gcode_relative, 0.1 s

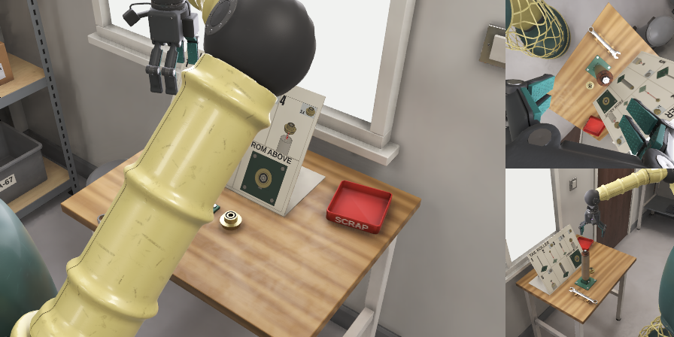R 562 287 394, 0 -2 -100, 75 66 -1, 112. Camera 115 -625 962, 45 65 -62, 83 -56 1

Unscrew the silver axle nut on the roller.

G91 G1 X3.7 Y7.4 Z-7.5 A0.1 B-0.1 C-4.0 S112.0
